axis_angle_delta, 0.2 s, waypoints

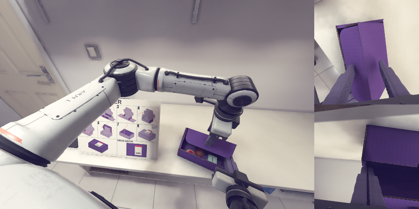R 480 -141 93, 93 -1 -38, 1 100 1, 2. L 492 -44 167, 21 0 -98, 98 -1 21, 56. Base. Head 26 38. Camera 147 38 556, 71 35 -62, 44 -90 0

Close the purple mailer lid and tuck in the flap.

right position: 0.0 0.0 0.0; rotation: -0.01 0.93 -0.36 0.5; gripper: 0.0
left position: 0.3 0.0 -0.9; rotation: 0.03 1.00 0.01 5.5; gripper: 4.7
base: 0.0 0.0 0.0
